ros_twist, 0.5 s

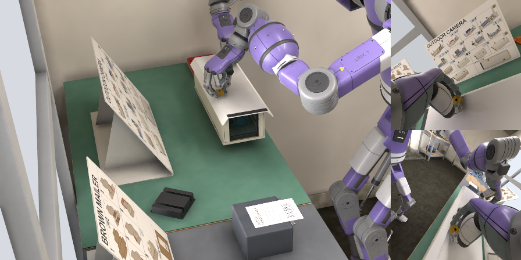R 435 -210 122, 1 0 -100, 0 100 0, 15, tips 14 32 124, 25 62 125, 5 62 125, -10 43 56. L 527 -21 122, 0 -1 -100, -97 -23 0, 16, tips 15 -31 124, 24 -61 125, 6 -62 125, -10 -43 55. Base. Camera 908 1471 959, -17 -83 -53, -97 24 -6

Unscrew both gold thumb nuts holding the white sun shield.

right_twist: {linear: {x: 0.001, y: 0.001, z: 0.000}, angular: {x: 0.00, y: 0.00, z: 1.29}}
right_gripper: {position: 0.000}
right_thumb: {thumb_x: 0.000, thumb_y: 0.000, thumb_z: 0.000}
right_index: {index_x: 0.000, index_y: 0.000, index_z: 0.000}
right_middle: {middle_x: 0.000, middle_y: 0.000, middle_z: 0.000}
right_ring: {ring_x: 0.000, ring_y: 0.000, ring_z: 0.000}
left_twist: {linear: {x: 0.001, y: 0.000, z: 0.001}, angular: {x: 0.01, y: 0.01, z: 1.28}}
left_gripper: {position: 0.001}
left_thumb: {thumb_x: 0.000, thumb_y: 0.000, thumb_z: 0.000}
left_index: {index_x: 0.000, index_y: 0.000, index_z: 0.000}
left_middle: {middle_x: 0.000, middle_y: 0.000, middle_z: 0.000}
left_ring: {ring_x: 0.000, ring_y: 0.000, ring_z: 0.000}
cmd_vel: {linear: {x: 0.000, y: 0.000}, angular: {z: 0.000}}
